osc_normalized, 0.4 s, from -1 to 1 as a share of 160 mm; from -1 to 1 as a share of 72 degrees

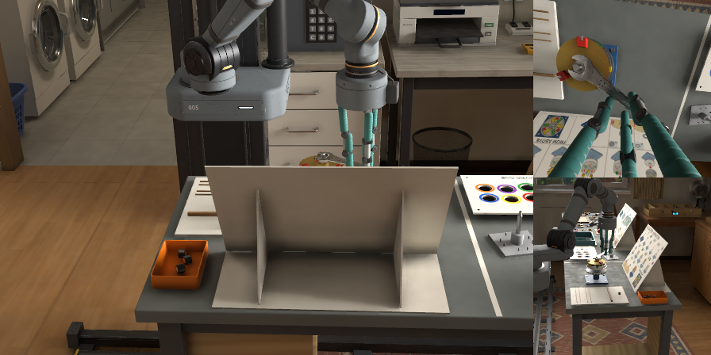R 452 381 940, -2 2 -100, -76 65 3, 33. Base. Camera 1819 334 1593, -89 -10 -45, -9 100 -4

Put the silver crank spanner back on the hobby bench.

[-0.059, 0.056, 0.001, 0.001, -0.001, 0.100, 1.00, 0.000, 0.000, -0.001]
